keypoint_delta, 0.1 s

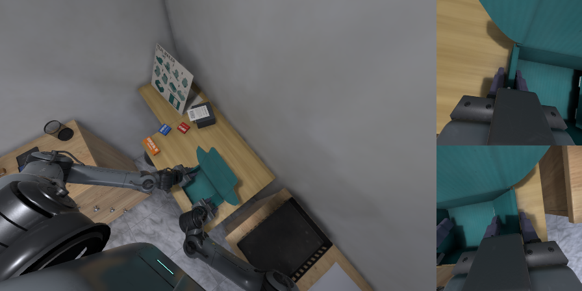R -32 886 51, 33 89 31, 59 6 -80, 45. L -136 915 218, 44 83 35, 59 3 -81, 24. Base. Head 35 68. Camera 940, 0 93 38, 100 0 0

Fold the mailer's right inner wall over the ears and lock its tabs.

R493516502540492490526482499 L500505498503499501503499501 B500500500 E499500
